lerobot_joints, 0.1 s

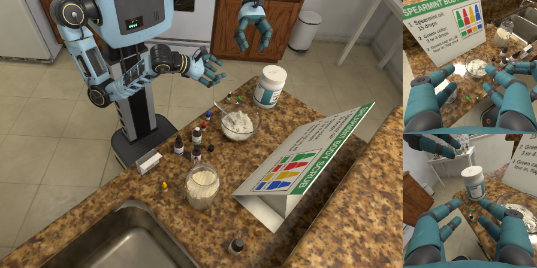R joints 21 4 -29 120 46 -75 84, 446 93 1100, 32 85 -42, 87 -44 -23, 32, tips 19 -24 131, 19 24 131, -19 24 131, -19 -24 131. L joints 72 77 -51 131 81 -63 116, 491 200 1193, 66 -39 -64, -50 -86 0, 52, tips 19 34 131, 19 -34 131, -19 -33 131, -19 33 131. Torso joints 751. Base. Camera 927 -445 1681, -42 43 -80, 64 76 7
{"right_j1.pos": 21.5, "right_j2.pos": 3.8, "right_j3.pos": -29.3, "right_j4.pos": 120.4, "right_j5.pos": 46.3, "right_j6.pos": -75.3, "right_j7.pos": 84.3, "right_grip.pos": 28, "right_thumb_x.pos": 18.6, "right_thumb_y.pos": -24.0, "right_thumb_z.pos": 130.9, "right_index_x.pos": 18.6, "right_index_y.pos": 24.0, "right_index_z.pos": 130.7, "right_middle_x.pos": -18.6, "right_middle_y.pos": 23.9, "right_middle_z.pos": 130.7, "right_ring_x.pos": -18.6, "right_ring_y.pos": -23.9, "right_ring_z.pos": 130.7, "left_j1.pos": 72.3, "left_j2.pos": 77.4, "left_j3.pos": -50.9, "left_j4.pos": 131.0, "left_j5.pos": 81.2, "left_j6.pos": -62.9, "left_j7.pos": 115.5, "left_grip.pos": 46, "left_thumb_x.pos": 18.6, "left_thumb_y.pos": 34.0, "left_thumb_z.pos": 131.2, "left_index_x.pos": 18.6, "left_index_y.pos": -33.9, "left_index_z.pos": 131.0, "left_middle_x.pos": -18.6, "left_middle_y.pos": -33.0, "left_middle_z.pos": 130.7, "left_ring_x.pos": -18.6, "left_ring_y.pos": 33.0, "left_ring_z.pos": 130.9, "t1.pos": 750.9, "forward.pos": 0.0, "left.pos": 0.0, "turn_left.pos": 0.0}

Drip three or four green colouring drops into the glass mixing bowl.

{"right_j1.pos": 17.6, "right_j2.pos": 2.7, "right_j3.pos": -42.5, "right_j4.pos": 116.6, "right_j5.pos": 27.7, "right_j6.pos": -68.4, "right_j7.pos": 85.2, "right_grip.pos": 28, "right_thumb_x.pos": 18.6, "right_thumb_y.pos": -24.0, "right_thumb_z.pos": 131.0, "right_index_x.pos": 18.6, "right_index_y.pos": 24.2, "right_index_z.pos": 130.8, "right_middle_x.pos": -18.6, "right_middle_y.pos": 24.1, "right_middle_z.pos": 130.8, "right_ring_x.pos": -18.6, "right_ring_y.pos": -24.1, "right_ring_z.pos": 130.8, "left_j1.pos": 72.2, "left_j2.pos": 77.7, "left_j3.pos": -50.8, "left_j4.pos": 131.0, "left_j5.pos": 81.4, "left_j6.pos": -62.6, "left_j7.pos": 115.7, "left_grip.pos": 46, "left_thumb_x.pos": 18.6, "left_thumb_y.pos": 33.8, "left_thumb_z.pos": 131.1, "left_index_x.pos": 18.6, "left_index_y.pos": -33.9, "left_index_z.pos": 130.9, "left_middle_x.pos": -18.6, "left_middle_y.pos": -33.3, "left_middle_z.pos": 130.7, "left_ring_x.pos": -18.6, "left_ring_y.pos": 33.1, "left_ring_z.pos": 130.9, "t1.pos": 750.9, "forward.pos": 0.0, "left.pos": 0.0, "turn_left.pos": 0.0}
